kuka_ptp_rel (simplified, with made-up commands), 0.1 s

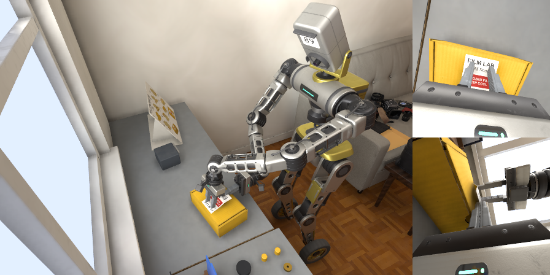R joints 44 -3 -97 58 -55 -62 29, 542 105 90, 97 26 0, 0 0 100, 0. L joints 75 9 -90 41 72 -69 50, 625 126 92, 20 5 -98, 26 -97 0, 30. Torso joints 467. Base. Camera 791 801 1000, -20 -76 -62, -95 31 -8

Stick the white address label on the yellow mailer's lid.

R: PTP_REL {A1 0.06, A2 -0.12, A3 0.03, A4 -0.39, A5 0.00, A6 0.23, A7 0.21}
L: PTP_REL {A1 -0.44, A2 -0.80, A3 0.11, A4 -1.69, A5 0.01, A6 0.53, A7 -0.83}
